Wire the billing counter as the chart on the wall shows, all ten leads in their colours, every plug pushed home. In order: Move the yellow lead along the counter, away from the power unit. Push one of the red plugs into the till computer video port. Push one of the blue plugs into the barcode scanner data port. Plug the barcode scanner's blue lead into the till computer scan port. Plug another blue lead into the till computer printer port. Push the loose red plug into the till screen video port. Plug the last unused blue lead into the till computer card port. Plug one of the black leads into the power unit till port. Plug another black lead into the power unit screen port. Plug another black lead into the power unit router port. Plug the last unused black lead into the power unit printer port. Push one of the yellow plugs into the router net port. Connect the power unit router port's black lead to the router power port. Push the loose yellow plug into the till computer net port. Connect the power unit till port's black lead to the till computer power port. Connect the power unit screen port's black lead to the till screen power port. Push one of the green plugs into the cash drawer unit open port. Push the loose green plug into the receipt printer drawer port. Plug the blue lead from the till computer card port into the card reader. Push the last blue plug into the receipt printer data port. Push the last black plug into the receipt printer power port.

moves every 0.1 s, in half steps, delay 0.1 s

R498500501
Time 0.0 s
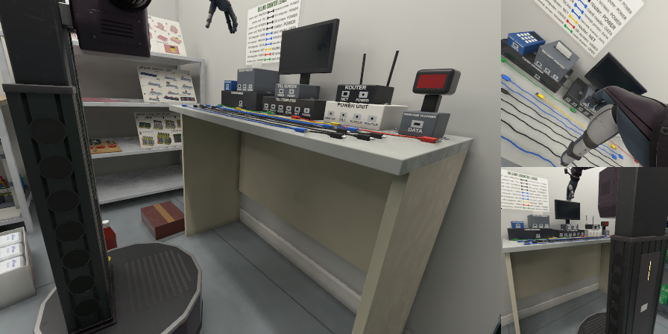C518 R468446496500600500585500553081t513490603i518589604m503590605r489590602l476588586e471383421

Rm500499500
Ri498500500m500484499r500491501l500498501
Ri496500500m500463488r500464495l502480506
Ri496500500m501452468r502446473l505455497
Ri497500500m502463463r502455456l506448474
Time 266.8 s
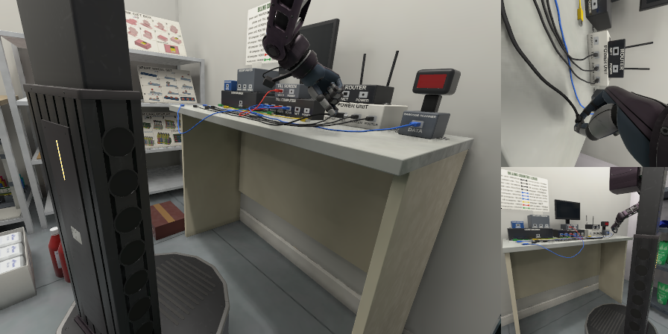C518 R550508394552577462559500581000t513530604i513550605m506536554r492534549l482534544e514434336

R503480558500458500500
R502488561500458500500
R501492564500458500500
R501494564500458500500
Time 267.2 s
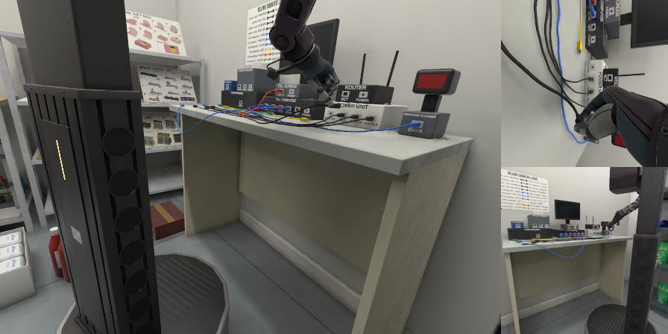C518 R551505406561576478533501594001t513530604i513550605m506538553r492534548l482534544e521429340

R500496566501458502500r500501499l500501499
R502496565501456502500
R501496564501458502500
R501496564500458500500
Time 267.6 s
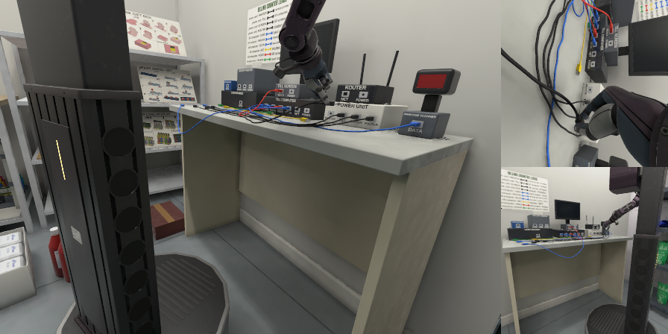C518 R551504417564577494509501600001t513530604i513550605m506538553r492535547l482535543e525428344

R501496564500458500500
R502496565501458502500
R504496565501458502500
R508504560501458502500
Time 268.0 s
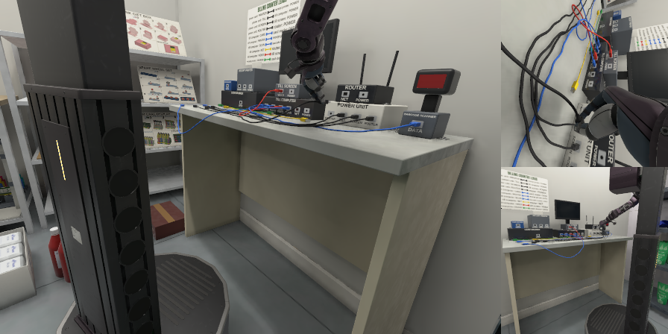C518 R551504430563577512480501598001t513530604i513550605m506538553r492535547l482535543e529428349

R513514556500458500500
R517524551501458502500
R521532550503458501500
R528532546503464501500
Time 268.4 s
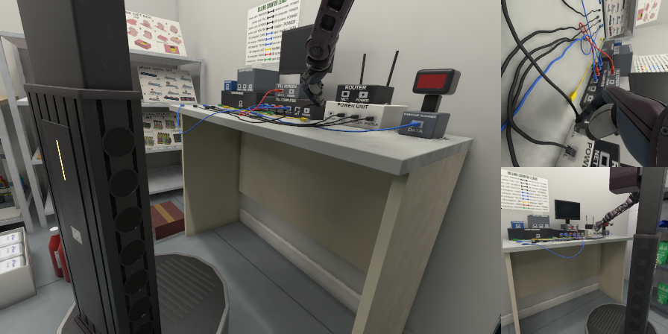C518 R554507441556577529453500589001t513530604i513550605m506538553r492535547l482535543e533430356

R530530541500476500500
R529522533500486500500
R521516521
R512508512
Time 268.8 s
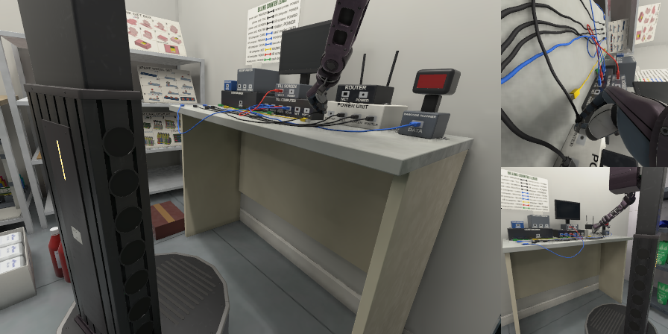C518 R560513449551577538440500580001t513530604i513550605m506538553r492535547l482535543e538432368

R504504505
hold
hold
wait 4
R504498503497502499500
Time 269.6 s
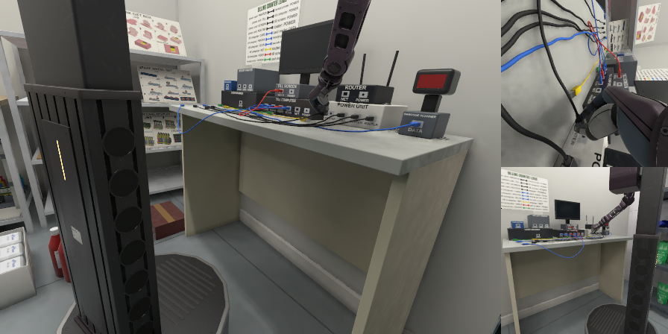C518 R561514450551577538440500580001t513530604i513550605m506538553r492535547l482535543e538434370

R509498505497504499500
R511498508
R508500507
R508498507
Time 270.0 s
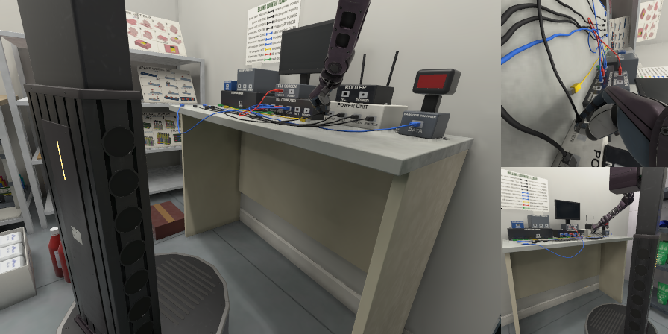C518 R563514451552577537442501581001t513530604i513550605m506538553r492535547l482535543e539433372

R508498507
R508498507
R509498509
hold
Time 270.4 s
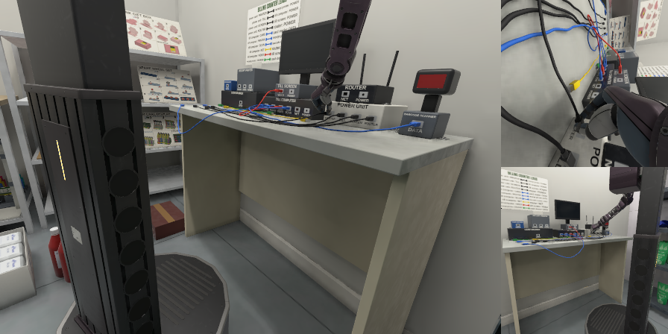C518 R564514452552577537442501581001t514530604i514550605m506538553r492535547l482535543e539433373

R505500506
hold
hold
hold
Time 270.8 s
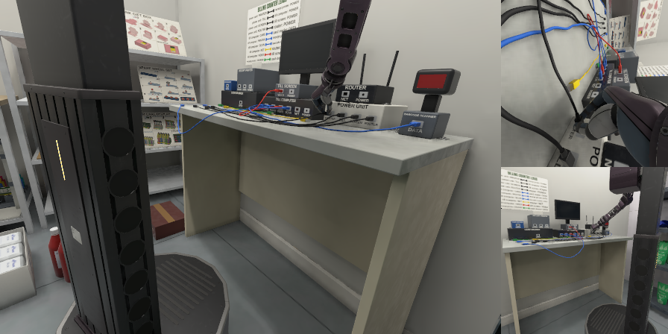C518 R564514452551578537441501581001t514530605i514550605m506538553r492535547l482535543e539433374

R508500507t500518493i502484494r499501500
R511500508t501522490i503480491
R513500509t501523490
R515500508i504479491
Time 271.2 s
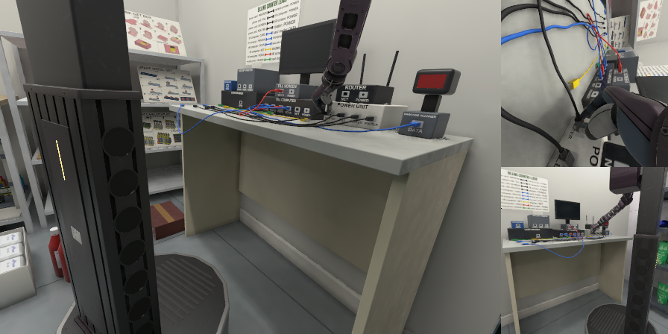C518 R565514453551578537441501581000t516531604i515550605m506537553r491536547l482535543e540433374

R514500511t499521490i502478490
R514500511
R516500510
hold
